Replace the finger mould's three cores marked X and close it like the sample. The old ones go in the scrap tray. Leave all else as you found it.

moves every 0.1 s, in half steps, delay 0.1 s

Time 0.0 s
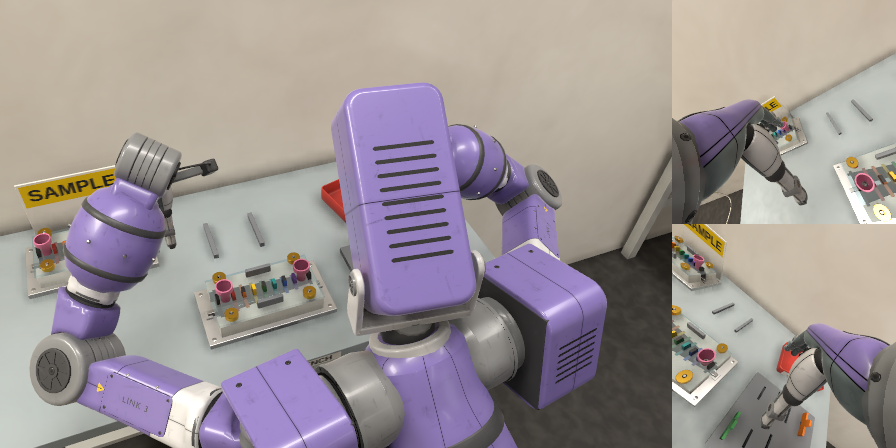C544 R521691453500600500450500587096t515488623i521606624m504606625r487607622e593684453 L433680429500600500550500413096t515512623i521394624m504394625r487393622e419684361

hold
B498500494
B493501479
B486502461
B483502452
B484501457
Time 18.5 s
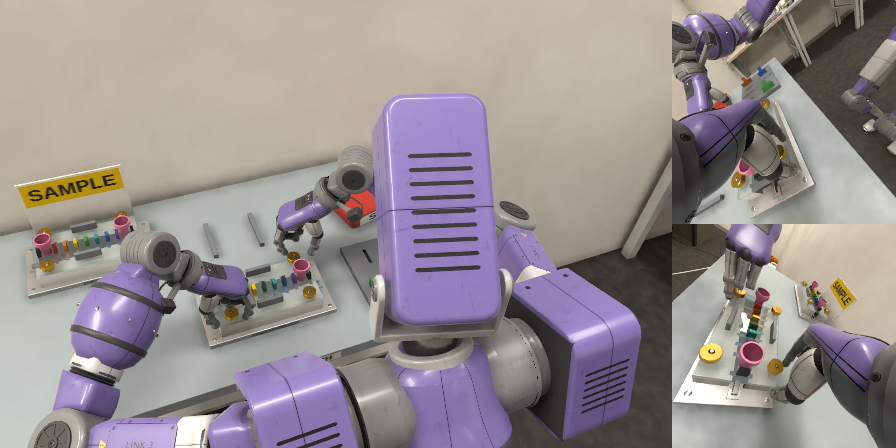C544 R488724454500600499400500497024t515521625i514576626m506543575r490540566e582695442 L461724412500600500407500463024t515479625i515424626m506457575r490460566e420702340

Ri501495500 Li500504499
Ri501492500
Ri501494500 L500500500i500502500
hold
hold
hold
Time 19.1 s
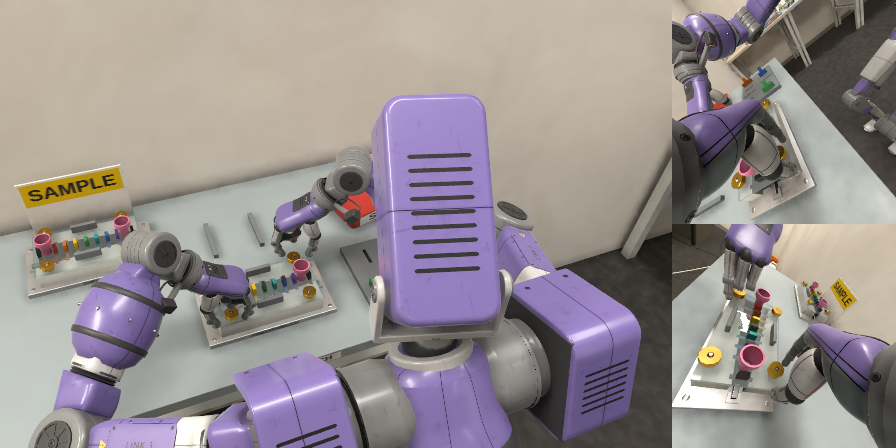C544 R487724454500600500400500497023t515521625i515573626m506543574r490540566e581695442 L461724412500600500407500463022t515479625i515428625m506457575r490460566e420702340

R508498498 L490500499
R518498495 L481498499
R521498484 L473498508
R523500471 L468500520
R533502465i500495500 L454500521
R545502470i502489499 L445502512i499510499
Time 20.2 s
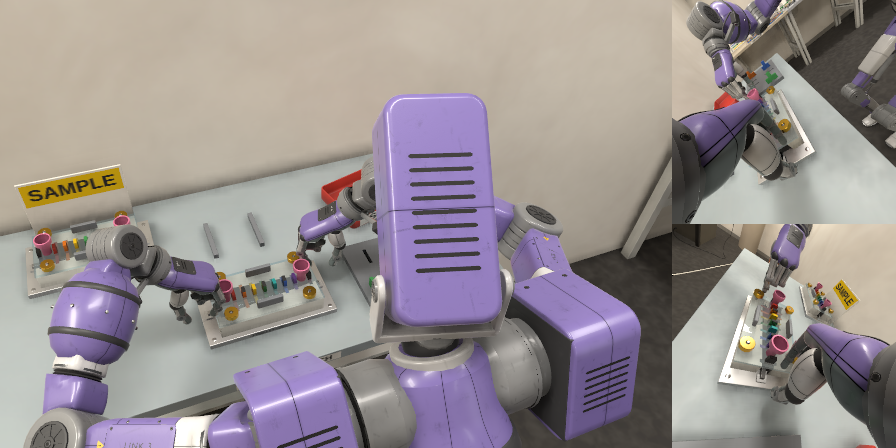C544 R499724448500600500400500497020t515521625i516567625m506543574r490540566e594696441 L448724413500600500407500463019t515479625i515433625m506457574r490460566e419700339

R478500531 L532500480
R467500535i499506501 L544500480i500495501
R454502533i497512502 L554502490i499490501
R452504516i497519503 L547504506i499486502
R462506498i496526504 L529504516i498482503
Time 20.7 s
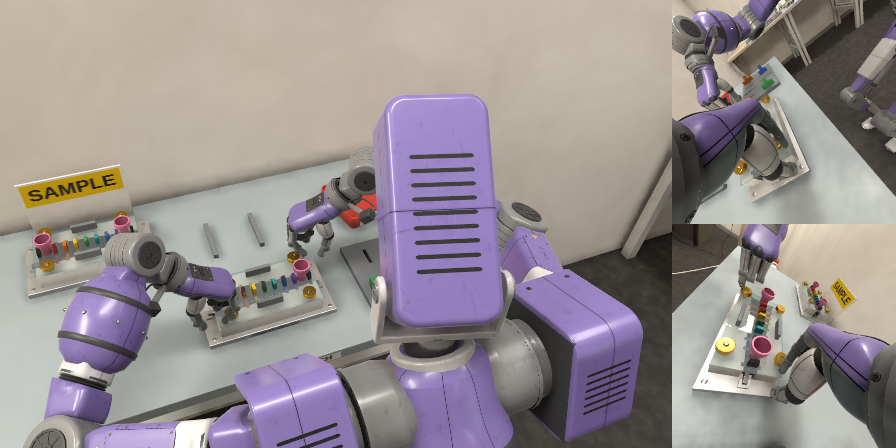C544 R493723454500600500400500497013t515521625i517554621m506543574r490540566e586695442 L457724409499600500407499463016t515479625i517439623m506457575r490460566e419701337

R486506487i497524503 L505500509i499493501
R510498490i500504500 L487498501i500501500
R521498481i501494500 L475498509i500505499
R523500471i501491500 L469500522
R532500468i501494500 L457500522i500505499
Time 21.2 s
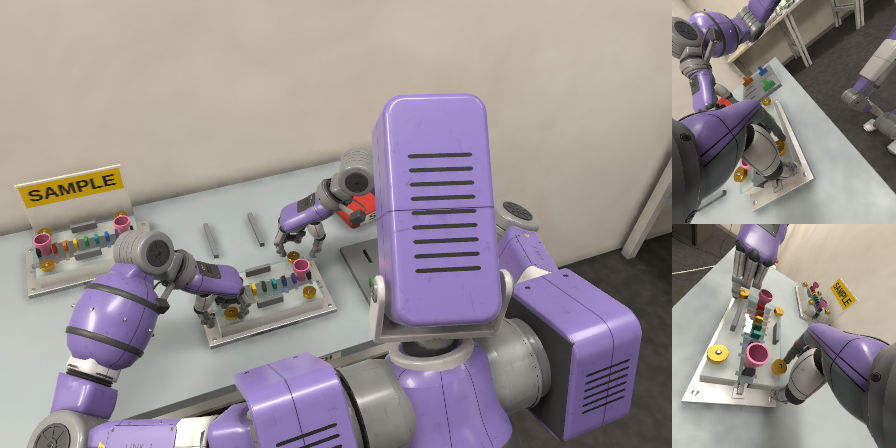C544 R490724452500600500400500497025t515521625i514579626m506543575r490540566e584695442 L458724412500600500407500463024t515479625i515423626m506457575r490460566e420702340

R544502473i502489499 L444500511i499511499
R546502488i502483499 L450500496i501517499
R535502505i501481498 L469500485i503520499
R508500507i500493499 L495500491i501506500
R489500509i499501500 L512500498i500498501
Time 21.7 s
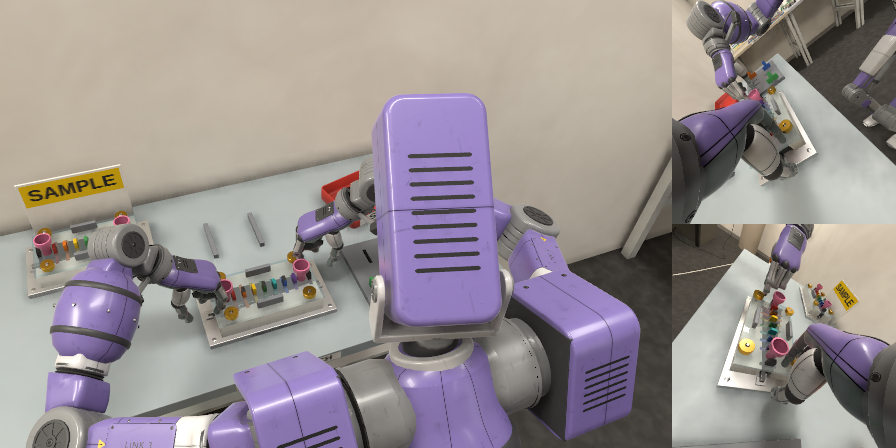C544 R499724447500600500400500497021t515521625i516570625m506543574r490540566e593696441 L448724414500600500407500463020t515479625i515430625m506457575r490460566e420701340

R479500519i499504501e479490507 L525502491
R476500532 L532500480i500497500e495494480
R467500535i499506501 L545500477i500496500
R455502530i498513502 L553502488i500490501
R453504515i497519503 L547506506i499486502
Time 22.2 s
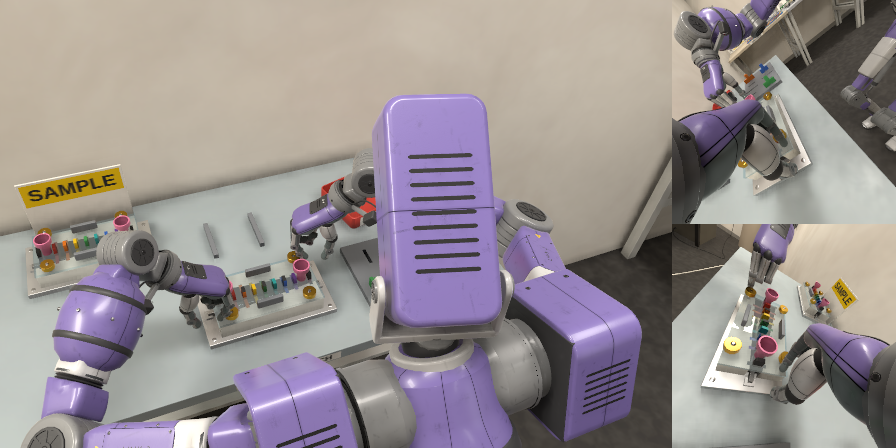C544 R495723452500600500400500497015t515521625i517558623m506543574r490540566e588694442 L454723410500600500407500463016t515479625i516438624m506457575r490460566e419700337

R461506496i496525504 L527504515i498487502
R483506486i497524503 L505500509i499497500
R510500490i500504500 L487498501i500502500
R522500483i501495500 L476498511i500504500
R523500471i501492500 L468500520i500503500
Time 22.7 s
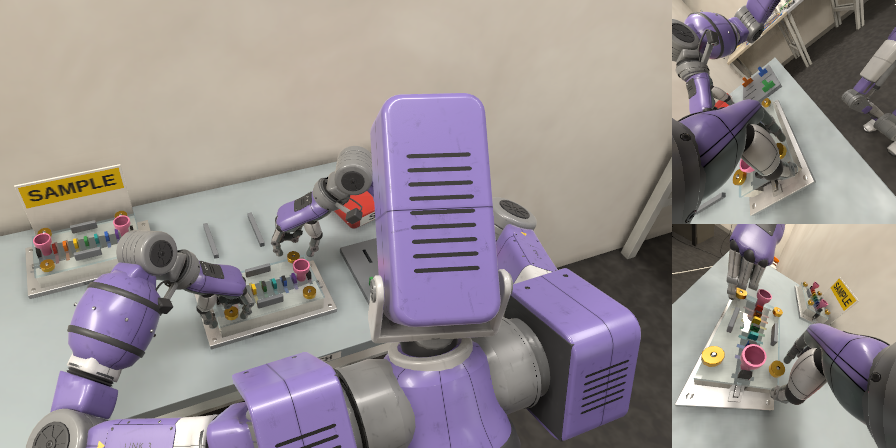C544 R489724453500600500400500497026t515521625i514581626m506543575r490540566e583694442 L459724411500600500407500463023t515479625i515425626m506457575r490460566e420702339

R531500469i501493500 L456500520
R545502475i501489499 L446502510i500511499
R547502490i501485499 L451502495i502516499
R535500505i499487498 L471502484i503516499
R507500508i500498500 L495500491i501504500
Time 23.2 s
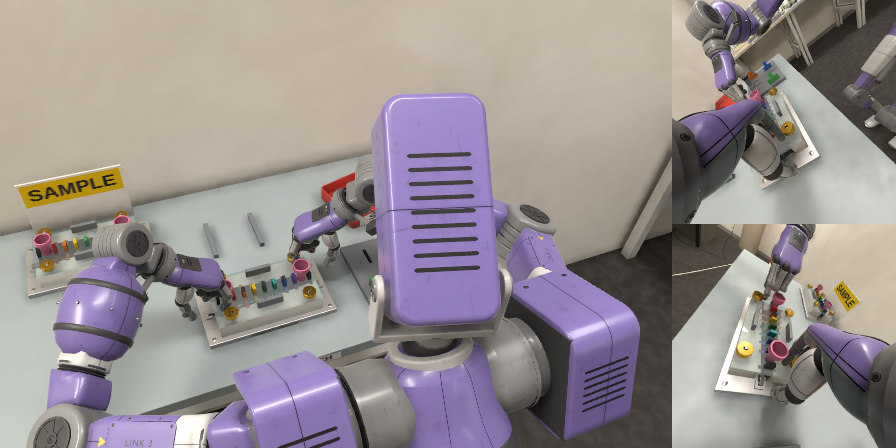C544 R498724447500600500400500497022t515521625i515572626m506543575r490540566e592696441 L449724415500600500407500463022t515479625i514427625m506457574r490460566e420701341

R487500510i500502500 L512500498i500498500
R479500519i500504501 L525500491
R477500529 L532500480
R467500535 L545502477i500496501
R453502531i497512501 L554504490i499490502
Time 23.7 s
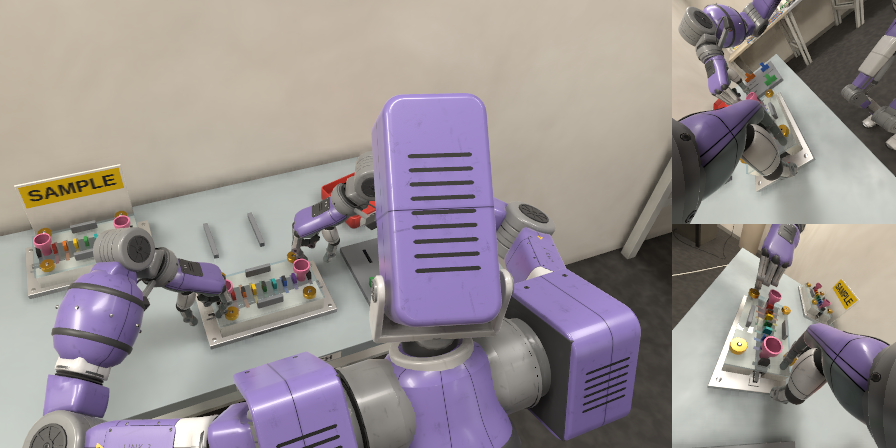C544 R496724450500600499400500496017t515521625i517562624m506543574r490540566e590695441 L451724411500600500407500463018t515479625i516436624m506457575r490460566e419700338

R452504516i497519503 L547504506i498486503
R460506495i496525504 L528502517i498487502
R476504477i498517501 L510500522i499498500
R490498474i501500500 L503498526i500503499
R496500481i501494500 L500498521
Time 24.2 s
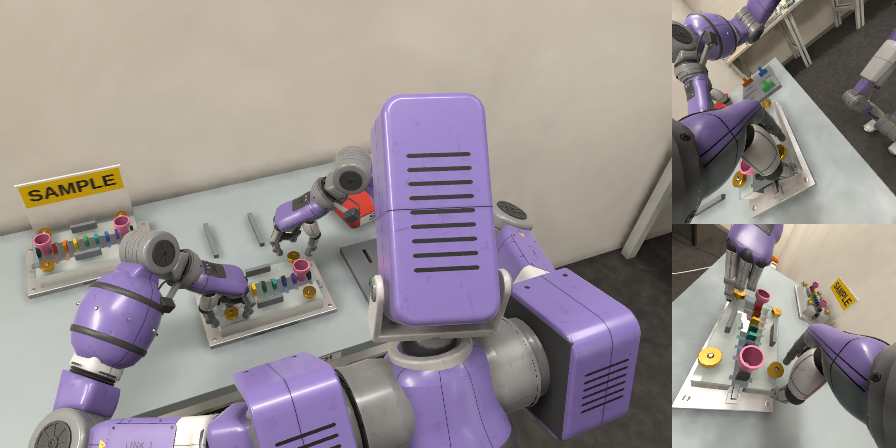C544 R487724453500600499400500497026t515521625i514580626m506543575r490540566e581695442 L460724412500600500407500463024t515479625i515424626m506457575r490460566e420703341

Ri501492500
hold
hold
hold
Rt500503500i500495500 Lt500496500i500503500
Rt500505500i500493500 Lt500494500i500505500
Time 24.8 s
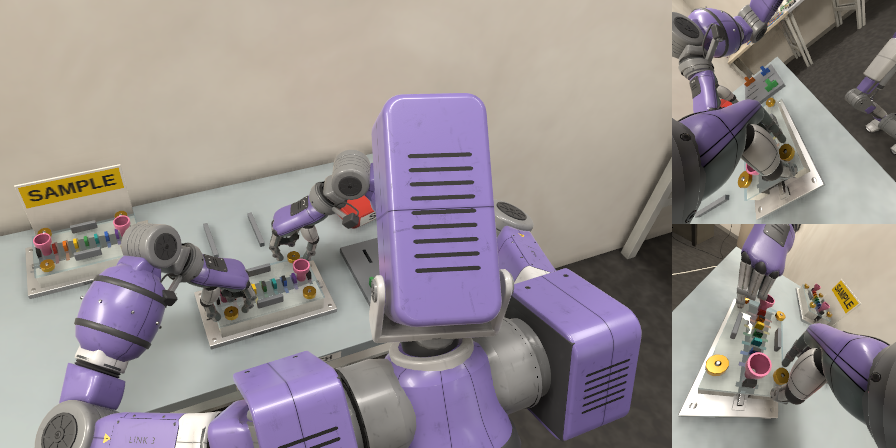C544 R487724450500600500400500497023t515521625i515573626m506543574r490540566e581695442 L460724415500600500407500463022t515479625i515427625m506457575r490460566e421703344

Rt500505500i500493500 Li500505500
Rt500505500i500493500 Lt500495500i500505500
Rt500505500i500493500 Lt500495500i500505500
Rt500505500i500497500 Lt500495500i500505500
Rt500503499i501495498 Lt500499500i500502500
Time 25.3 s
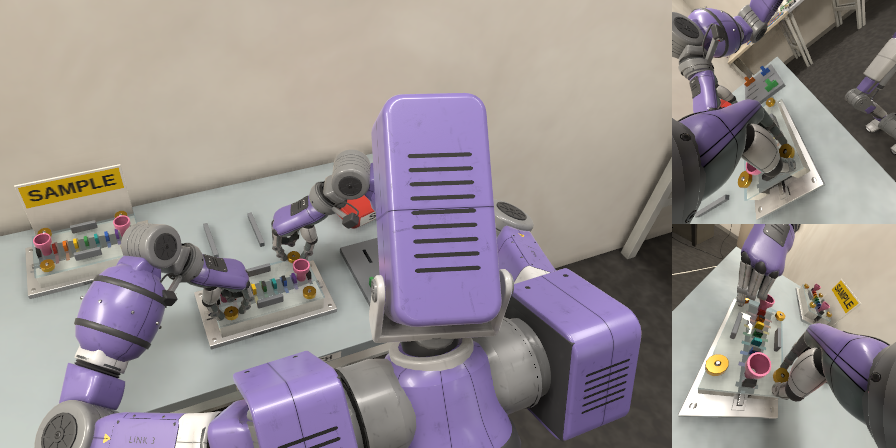C544 R486724450500600500400500497012t515527625i515565626m506543574r490540566e581695442 L460724415500600500407500463012t515472625i515433626m506457575r490460566e421703344

R500500500t501507498i502490497m500500498r500500498 Lt501495498i501506498m500500499r500500499
Rt501511497i502486496m500500497r500500497 Lt501491497i502510497m500500497r500500497
Rt501512497i502486496m500500497r500500497 Lt501488496i502512496
R500496500m500500497r500500497 L500498500m500500497r500500497
R500486500m500500497r500500497 L500488500i501511497m500500497r500500497
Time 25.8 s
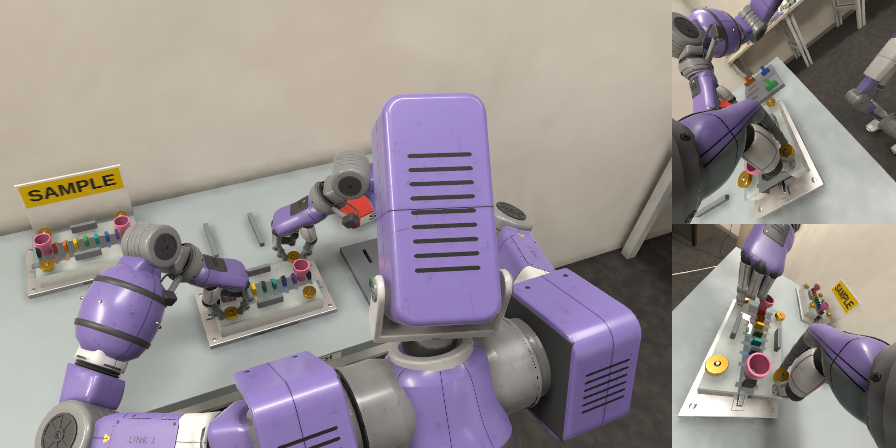C544 R486724450500600500400500497011t515528625i515563626m507544572r490540563e581695442 L460724415500600500407500463009t515471624i516436625m507457572r490460563e421703344

R502474503m500500497r500500497 L498476497m500500497
R513474520m500500497r500500497 L493474476m500500497r500500497
R525482541e516482505 L486482455
R536494565m500500497r500501497e523488503 L476492429m500500497r500499497
R544508578e523494501 L473508414e481456393
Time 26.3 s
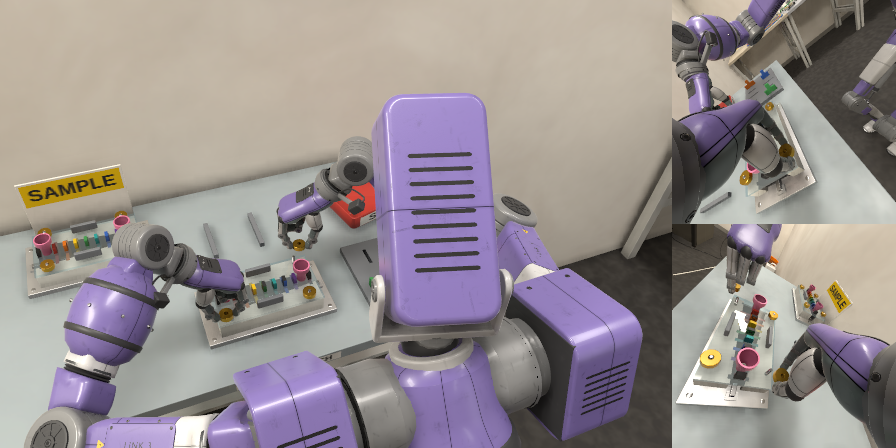C544 R490719456500600500400500497011t515528625i515563626m507544567r490540559e582692443 L458719409500600500407500463009t515470624i515435625m507457568r490460559e419700340

R536542565m500500497 L477540430m500500497r500499498e489460403
R522568538m500500497r500501499 L487568461e499478432
R509574516 L496572484m500499498r500499499
R503554505m500501499r500501499 L498554497
R499538498 L499538498
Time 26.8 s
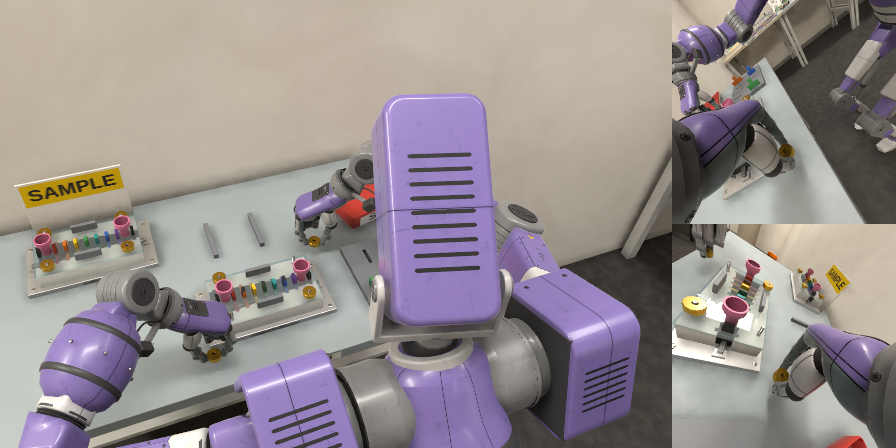C544 R496731468500600499400500497011t515528625i515563626m507544563r490542556e586696441 L454731397500600500407500463010t515470624i515435625m507456564r490458557e417694320

R499530498 L500530500
R499518498 L500518500
hold
hold
hold
R500500500t501506498i501494498 L500500500t500495499i501506499
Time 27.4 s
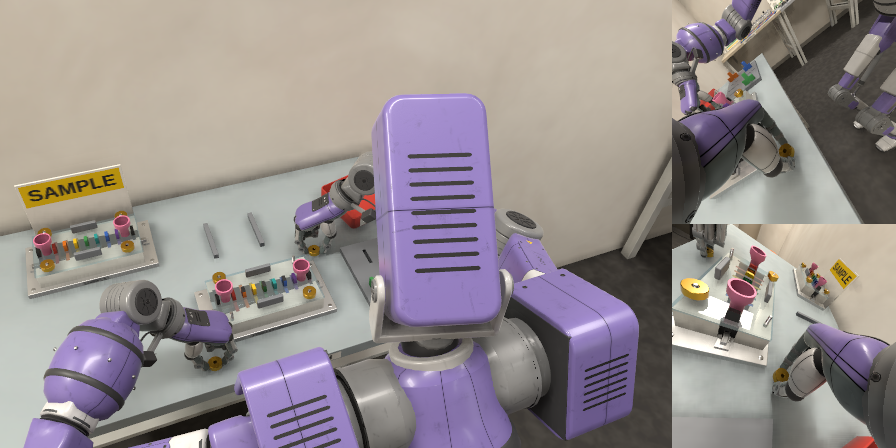C544 R496737467500600500400500497011t515528625i515563626m507545563r490543556e586699440 L454737397500600500407500463010t515470624i515435625m507456563r490458557e418695319

Rt499500500i500499500 Lt499500500i500501500
Rt500499500i500501500 Lt500501500i500499500
Rt500499500i500502500 Lt500501500i500499500
Rt501498500i500502500 Lt500502500i500498500
R500496500t500498500i500503500 L500496500t500503500i500497500
